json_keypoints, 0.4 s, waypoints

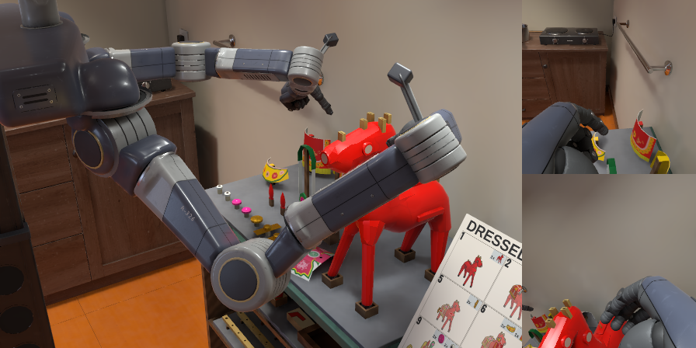R 509 -380 439, 3 86 -51, 99 4 13, 29, tips 15 25 124, 21 69 125, 4 69 125, -12 70 122, -28 72 109. L 649 133 312, 60 17 -78, 23 -97 -3, 55, tips 15 1 124, 15 -95 125, 6 -44 75, -10 -40 66, -22 -39 60. Base. Camera -101 -1112 832, 39 81 -44, 89 -45 -4
{"right": {"points": [505.2, -482.9, 499.8, 484.7, -380.7, 435.4, 533.6, -378.7, 441.9], "thumb": [14.8, 24.7, 124.2], "index": [21.0, 68.9, 125.2], "middle": [4.0, 69.3, 124.9], "ring": [-12.4, 70.2, 121.7], "little": [-27.6, 72.2, 109.0]}, "left": {"points": [576.7, 112.8, 405.6, 657.4, 96.1, 310.6, 639.7, 169.3, 312.6], "thumb": [15.2, 1.2, 124.1], "index": [15.4, -94.7, 125.1], "middle": [6.3, -43.7, 74.5], "ring": [-9.9, -40.3, 65.9], "little": [-21.7, -38.6, 59.7]}, "base": [0.0, 0.0, 0.000]}

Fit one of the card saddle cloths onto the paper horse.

{"right": {"points": [505.0, -482.5, 500.3, 484.5, -380.3, 435.8, 533.4, -378.3, 442.3], "thumb": [14.7, 24.7, 124.3], "index": [21.0, 69.7, 124.9], "middle": [4.1, 69.3, 124.6], "ring": [-12.5, 70.2, 121.8], "little": [-27.5, 72.0, 109.0]}, "left": {"points": [582.0, 100.6, 397.7, 666.6, 88.4, 305.6, 643.9, 160.0, 305.9], "thumb": [15.2, 1.4, 124.1], "index": [15.5, -94.8, 125.1], "middle": [6.3, -43.7, 74.6], "ring": [-10.0, -40.4, 66.0], "little": [-21.5, -38.6, 59.8]}}
